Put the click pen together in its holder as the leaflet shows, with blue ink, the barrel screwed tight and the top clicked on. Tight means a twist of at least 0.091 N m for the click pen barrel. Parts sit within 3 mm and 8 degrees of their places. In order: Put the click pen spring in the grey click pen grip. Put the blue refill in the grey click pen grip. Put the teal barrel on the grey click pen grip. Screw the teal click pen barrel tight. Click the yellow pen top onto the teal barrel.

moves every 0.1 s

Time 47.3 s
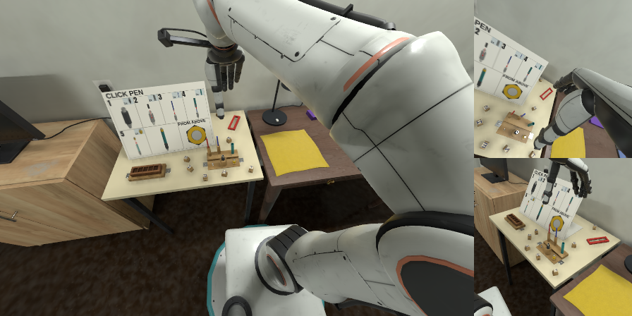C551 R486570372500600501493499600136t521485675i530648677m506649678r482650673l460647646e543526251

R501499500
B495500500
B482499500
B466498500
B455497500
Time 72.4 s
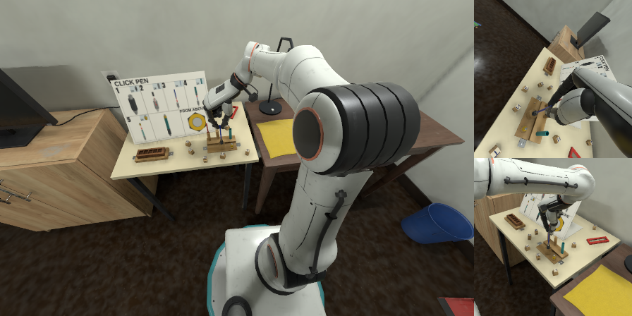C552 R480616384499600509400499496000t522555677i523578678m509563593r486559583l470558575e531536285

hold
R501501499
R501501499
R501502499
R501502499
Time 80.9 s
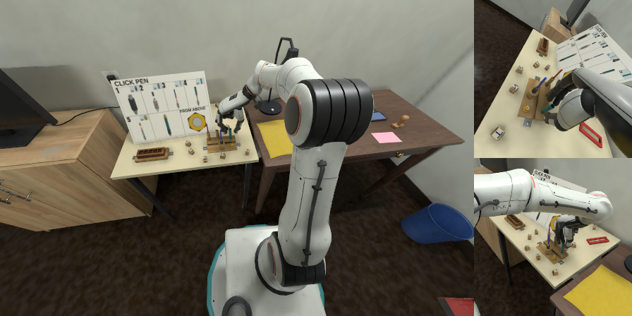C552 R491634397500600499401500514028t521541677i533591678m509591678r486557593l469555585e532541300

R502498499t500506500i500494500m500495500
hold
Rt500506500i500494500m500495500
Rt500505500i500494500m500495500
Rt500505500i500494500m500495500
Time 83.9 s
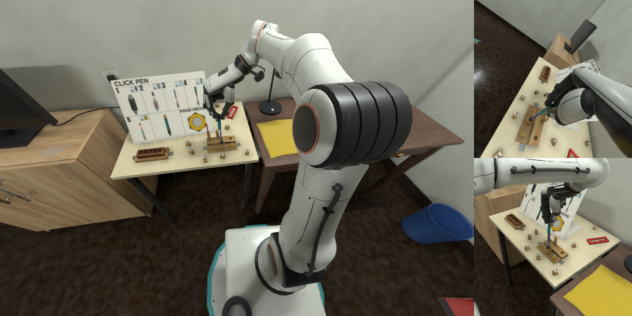C552 R481603383494600500400494498000t522555676i534574678m508579678r486561579l469559572e532537287

R501501497
R501501498
hold
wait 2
R501500500
R501501500
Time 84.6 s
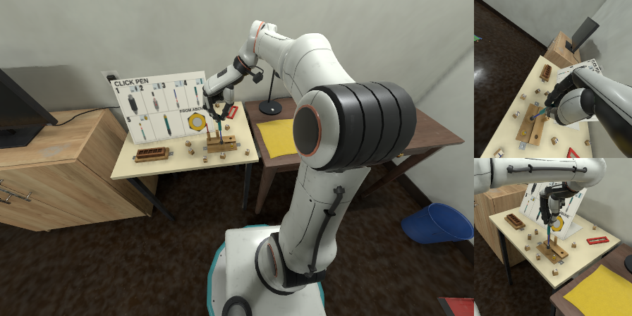C552 R481603383496600501400496498000t522555676i534574678m508579678r486561579l469559572e532536286

R501503500
R501505499
R501510499
R501515499501500500500
R501519499
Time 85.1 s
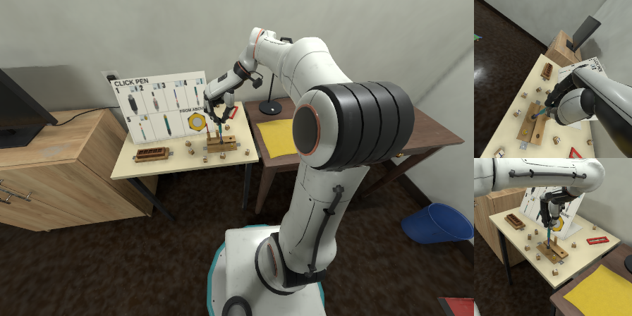C552 R482608383496600502400496498000t522555676i534574678m508579678r486561579l469559572e531536287

R501520499
R501518499
R500515499501500500500
R500509499
R501502499
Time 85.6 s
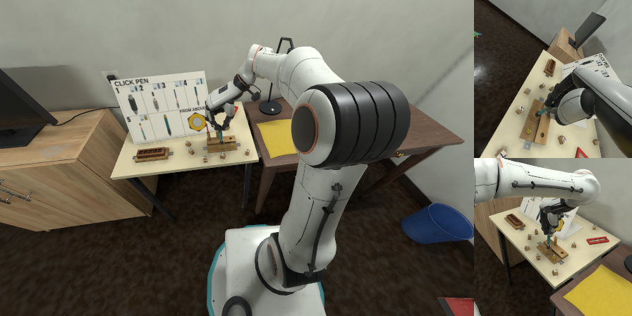C552 R481618383496600502400496498000t522555676i534574678m508579678r486561579l469559572e531537287

hold
hold
R500500499
R500501499500500499500
R500502499
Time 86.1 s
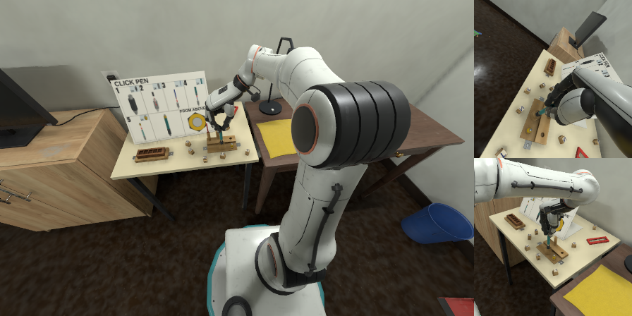C552 R481618383497600502400497498000t522555676i534574678m508579678r486561579l469559572e531537287

R500501499500499500500
R501501499500491500500
R501500500500482500500
R501501501500477500500t499508497i499498499m500494497
R501501501500476500500t499509497i499497499m500493497
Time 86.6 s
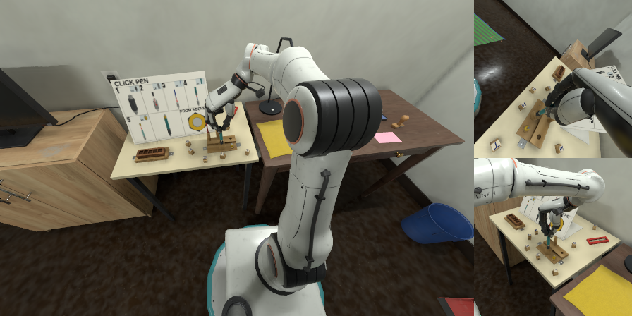C552 R482619383496600502403497476000t522555676i534574678m508579678r486561579l469559572e530539294

R500501501499476500500t500510497
R500501501499476500500t500511497i499496499
R500502501499477500500m500493496
R500502500499482500500
R501502499499504499500m500492496
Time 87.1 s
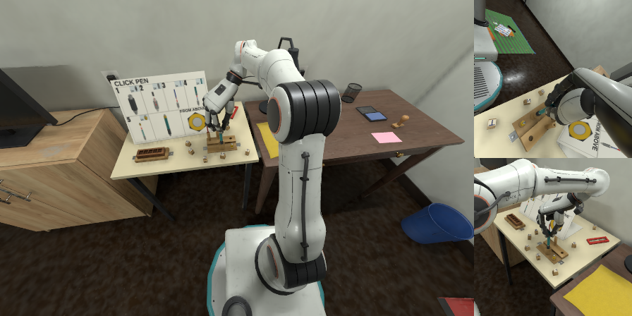C552 R481620384495600501421497439000t522556676i534574678m509579678r486561579l469559572e526546307

R501500498499527499500
R501499497500539500500
R501499497501544500500
R500500496501543500500
R500500496501541500500
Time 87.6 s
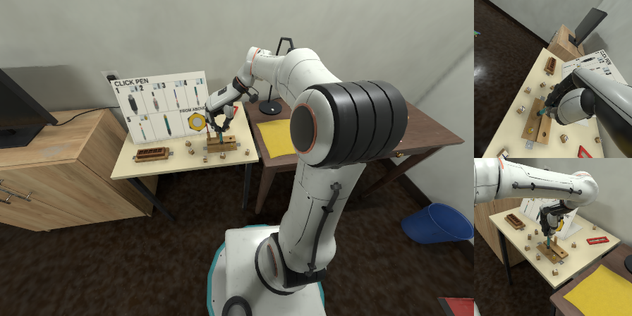C551 R482616387498600501400498508000t522555676i534574678m509579678r486561579l469559572e531533292

R500499497502539500500
R499500497503536500500t500511496m499493497
R499500497502534500500
R499500497502530500500
R500500498502526500500
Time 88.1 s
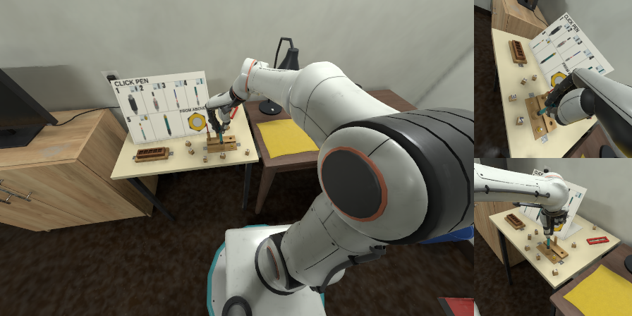C552 R481620382499600503423498564000t522556676i534574678m508579678r486561579l469559572e534533267

R499500498502524500500
R499500499501522499500
R499500499501520499500
R499500499501519499500
R499500499501519499500
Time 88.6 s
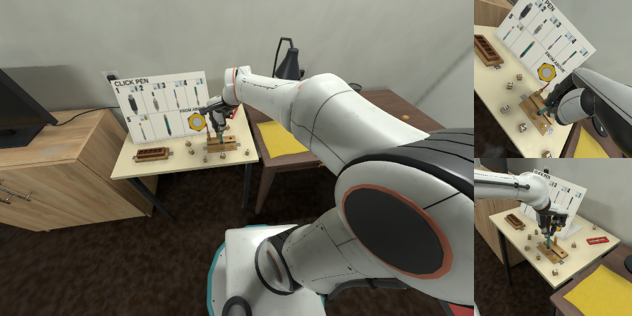C552 R480620382501600503451498587000t522556676i534574678m508579678r486561579l469559572e536533260

R499500499501519500500
R499500499501519500500
R499501500500521499500
R499501500500523499500
R499501500500527499500
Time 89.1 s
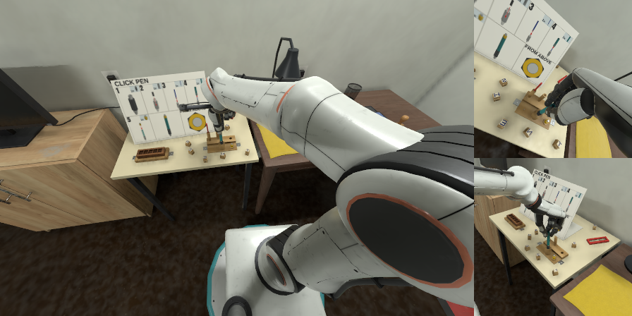C551 R480616386502600503492497600000t522556676i534574678m508579678r486561579l469559572e536529264

R499500500500531499500
R498501501500538498500m500492497
R498501502500544498500
R498500503500547498500
R499501503499547498500
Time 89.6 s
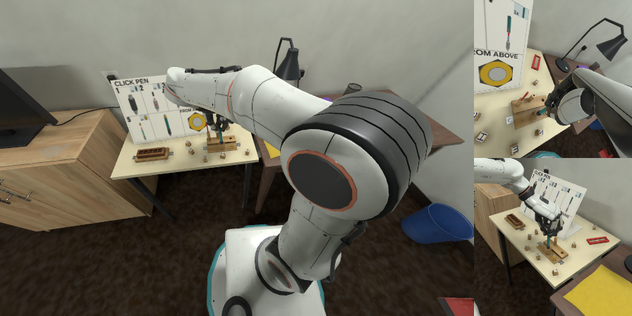C552 R479620383503600501564497577000t522556676i534574678m509579678r486561579l469559572e526534273

R499501503499548499500
R499501502499548499500
R500501502499548499500
R501501502498545499500
R501501502498542499500
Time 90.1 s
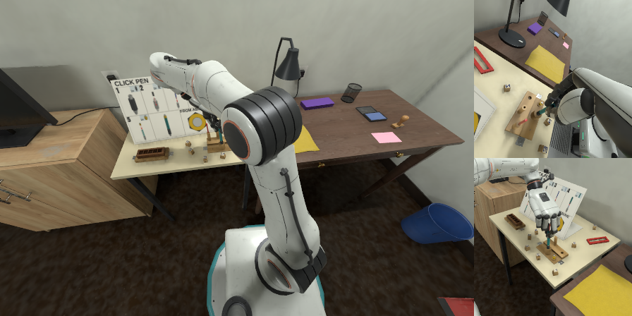C552 R479620384503600498600497500000t522556676i534574678m509579678r486561579l469559572e508544296

R502501502499538500500
R501501501499528500500
R501501500499514500500
hold
hold
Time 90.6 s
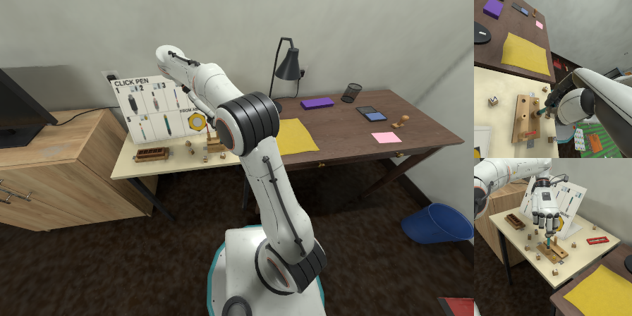C552 R479620384502600497594497467000t522556676i534574678m509579678r486561579l469559572e503553307

hold
R501500499t500505498i499498499m500496498
R501499499t500499500i500500501m500499500
Ri500501500m500501500
R501499499500498500500t500499500i500502500m500502500
R501499499500485500500t500499500i500505500m500502500
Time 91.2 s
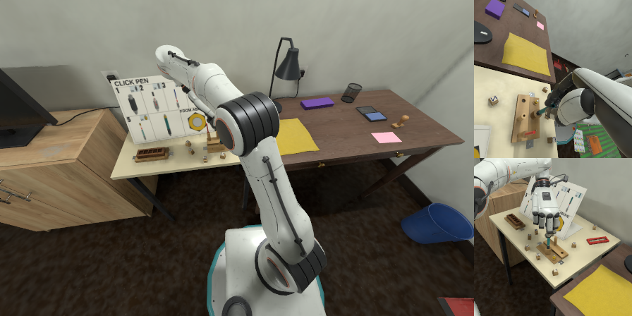C552 R479620384502600496596497471003t521554676i534576678m509581678r486561579l469559572e503553307

R501499498500470500500t500497500i500504500m500503500
R501498497500461500500t500493500i501512501m500508500r500498505l501498504
R500498497500457500500i500513500m500508500l500498504
R501498497501455501500i499508499m500504499r500497510l501497508
R501498497501453501500i499500499m500499500r500499506l500499505
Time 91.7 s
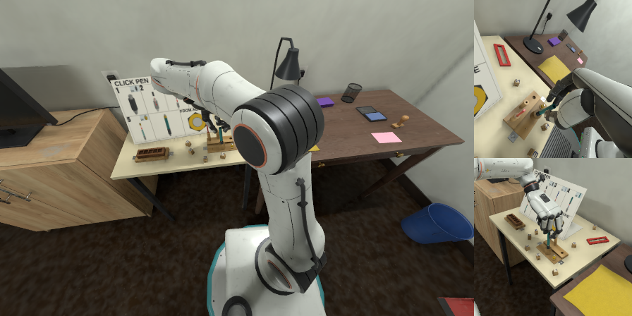C552 R480620384505600497589497545020t521547676i534589678m509589678r486558587l469556579e512541290

R501497496501451501500r500500505l500500504
R501498496501451501500r500500503l500500502
R502498497501451502500m500499500r500500503l501500502
R502498498501452502500l501500502
R503497498501456502500r500499502l501500502
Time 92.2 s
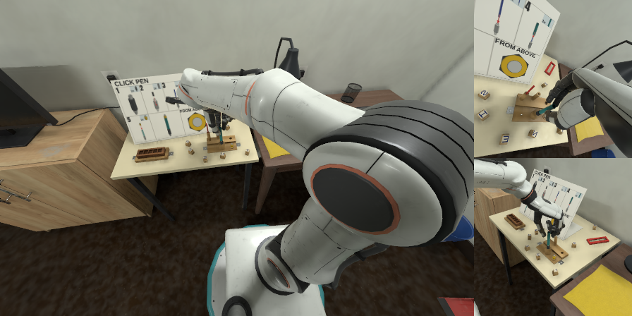C552 R479620383506600500527498596019t521547676i534587678m509587678r486558592l470556582e530533268

R503497498501463502500
R503497499501470502500l500499501
R503498500501474501500l500499501
R502498500501478501500r500500501
R502498500500480501500
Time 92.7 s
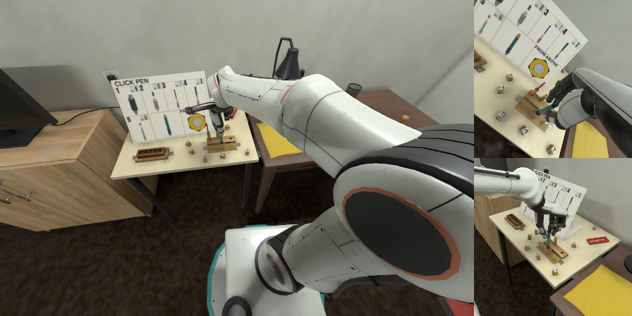C552 R480620383505600503471498596019t521547676i534587678m509587678r486557593l469555584e536533261

R502498500500481502500
R502498501500481502500
R502499500500481501500
R502499500500480501500
R502499500499479501500
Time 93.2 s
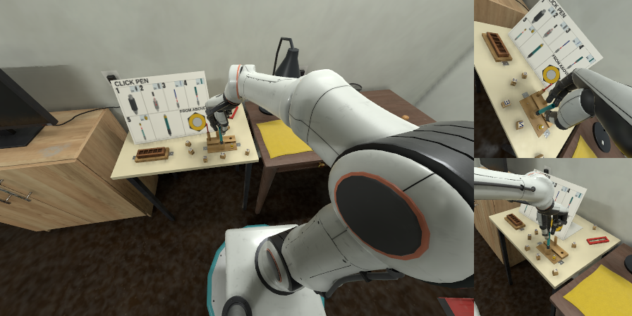C552 R481620383503600504436499577019t521547676i534587678m509587678r486557594l470555585e535533262

R502499501499478500500
R501499501499475501500
R501499501498472501500
R502499501498470501500
R502499501498466501500
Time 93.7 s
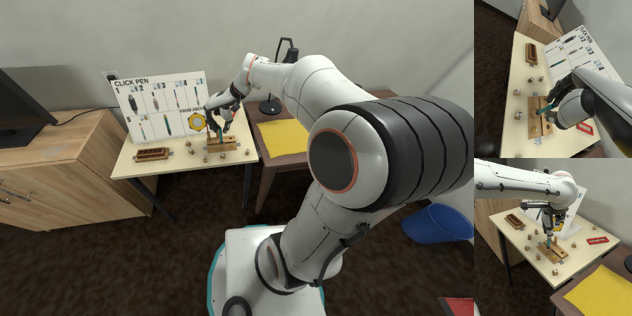C552 R481620383502600504406500534019t521547676i534587678m509587678r486557594l470555585e533533274

R501500501498463500500
R501500502498460500500
R501500502497458500500
R501500502496458500500
R501500501496459499500
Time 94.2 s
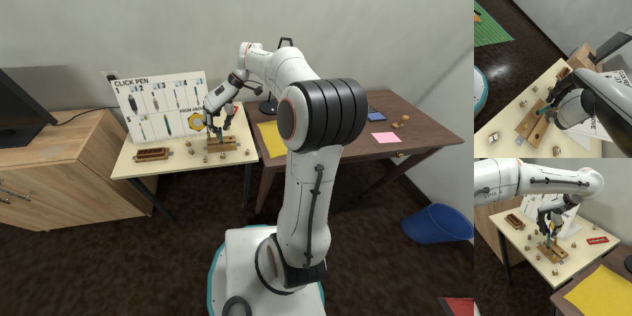C552 R481620384499600503409501459019t521547676i534587678m509587678r486557594l470555585e528541298

R500500501497460499500
R499500500497472499500
R500500500497489499500
R501499499498498499500
hold
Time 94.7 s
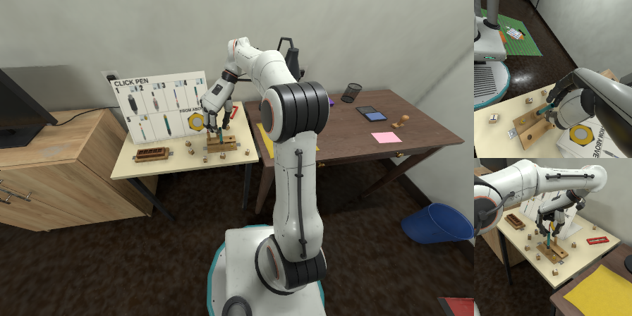C552 R481620384499600500427500432019t521547676i534587678m509587678r486557594l470555585e524548310

Rm500499500
Rt500504500i500496500m500495500
hold
Ri500496500m500495500
Rt500503500i500496500m500495500
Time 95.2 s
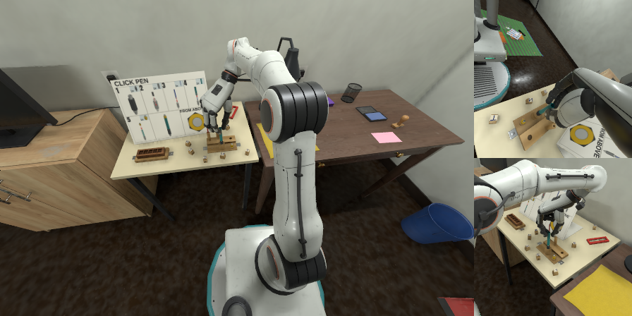C552 R481620384500600500427500432010t522550676i534582678m509581678r486557594l470555585e524548310

Rt500503500i500496500m500495500
Rt500503500i500496500m500495500
Rt500499500m500495500
Rt500503499i499499499m500499499r500500499l501500499
Rt501509498i499497499m500498498r500500496l501501497
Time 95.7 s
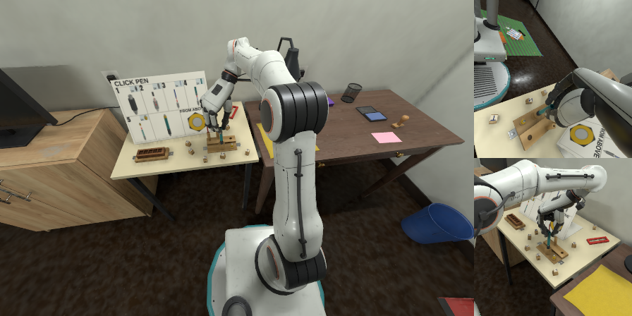C552 R481620384500600500427500432005t522551677i534579678m509575678r486557594l470555584e524548310

Rt501514496i499496498m500498497l501501496
R501500499500511500500t501511496i499495498r500500496l501501496
R501500498500528500500t500510497i499492498m500495498r500500496l501501496
R502499498500538500500r500500496
R503499498501541500500t501510497r500501496l500501497
